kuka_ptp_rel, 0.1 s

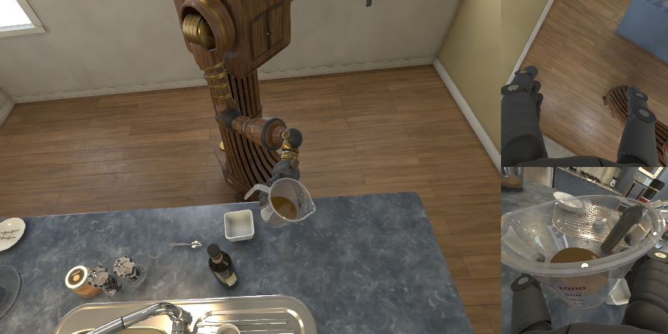R joints 10 5 102 123 70 -56, 608 -453 157, 50 -82 -28, -71 -58 40, 116, tips 0 -71 146, 23 65 146, 0 62 147, -23 60 147. L joints 34 92 133 -80 93 -65, 419 372 436, 43 -6 -90, -30 -95 -9, 126, tips 0 76 145, 23 -74 147, 0 -74 147, -23 -74 147. Torso joints 890. Camera 933 -810 1022, -47 37 -80, 72 69 -10

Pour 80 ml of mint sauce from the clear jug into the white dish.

R: PTP_REL {A1 -2.33, A2 2.49, A3 3.35, A4 1.82, A5 2.59, A6 -2.05}
R: GRIP(100.8)
L: PTP_REL {A1 0.64, A2 -1.08, A3 0.07, A4 -0.36, A5 1.19, A6 0.25}
